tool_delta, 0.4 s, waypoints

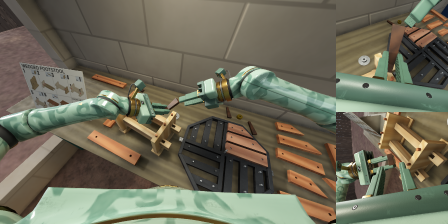R 64 315 292, -80 56 20, 60 76 24, 30. L -12 363 290, 81 49 32, 36 2 -93, 15. Base. Camera 616, 0 80 61, 100 0 0

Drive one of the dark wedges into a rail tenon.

R501500537500500500500 L500500500500500500485 B500500500
